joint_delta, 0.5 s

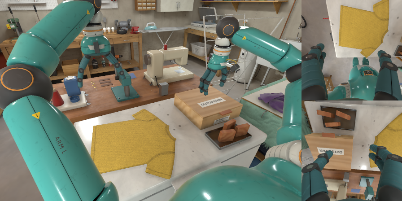R joints 147 81 -78 99 -62 112 135, 453 -249 1111, 6 -4 -100, -18 98 -5, 91, tips 0 -57 146, 12 51 147, -12 51 147. L joints 162 59 -98 62 -56 115 -50, 524 192 1190, 0 0 -100, 0 -100 0, 126, tips 0 75 145, 12 -74 147, -12 -74 147. Torso joints 355. Base. Camera -26 208 1424, 80 -29 -53, -34 -94 0

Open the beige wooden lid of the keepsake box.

R452570523594427459300473t500515500i500488500m500488500 B500500500
